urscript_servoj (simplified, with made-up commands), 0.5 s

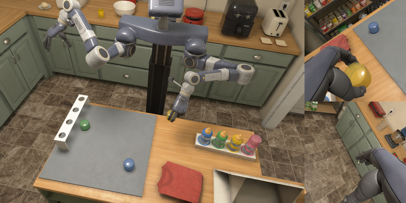R joints 17 112 50 96 -83 -109 -58, 256 -545 406, 0 0 -100, 58 -82 0, 96, tips 15 -12 123, 21 106 124, 4 106 125, -13 107 122, -28 104 102. L joints 65 95 -85 130 67 -64 71, 406 139 178, -2 -21 -98, -100 10 0, 47, tips 15 -15 124, 23 -77 125, 6 -78 125, -10 -43 56, -22 -42 51. Torso joints 614. Base. Camera 1198 104 1113, -68 -7 -73, -17 98 7
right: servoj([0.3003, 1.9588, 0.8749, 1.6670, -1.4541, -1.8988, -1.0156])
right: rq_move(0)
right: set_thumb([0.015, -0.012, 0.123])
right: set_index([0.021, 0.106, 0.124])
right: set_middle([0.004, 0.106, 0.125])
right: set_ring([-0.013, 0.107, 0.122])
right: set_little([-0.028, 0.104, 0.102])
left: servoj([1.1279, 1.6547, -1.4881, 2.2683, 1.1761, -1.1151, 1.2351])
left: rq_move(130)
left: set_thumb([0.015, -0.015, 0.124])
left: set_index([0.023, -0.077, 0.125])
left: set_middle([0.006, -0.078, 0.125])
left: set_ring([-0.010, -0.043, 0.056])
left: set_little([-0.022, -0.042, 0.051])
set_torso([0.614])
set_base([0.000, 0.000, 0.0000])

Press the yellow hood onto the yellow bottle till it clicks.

right: servoj([0.3009, 1.9609, 0.8695, 1.6594, -1.4538, -1.9023, -1.0096])
left: servoj([1.5719, 1.5899, -1.3745, 2.0213, 1.6312, -1.0667, 0.4087])
left: rq_move(169)
left: set_thumb([0.016, -0.035, 0.121])
left: set_index([0.023, -0.069, 0.124])
left: set_middle([0.006, -0.068, 0.123])
left: set_little([-0.021, -0.041, 0.051])
set_torso([0.611])
set_base([0.000, 0.000, 0.0001])
